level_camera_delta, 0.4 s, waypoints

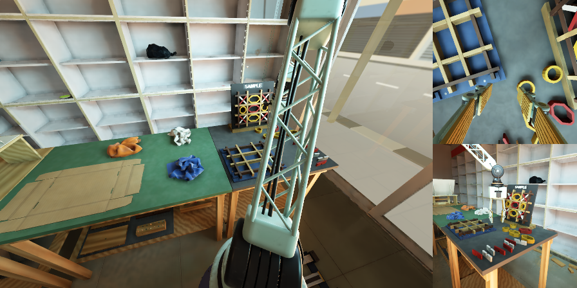R 377 552 855, -1 100 -1, 20 1 98, 69. Base. Camera 651, 0 61 79, 100 0 0

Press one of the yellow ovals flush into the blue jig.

R603512578502454498500 B500500500
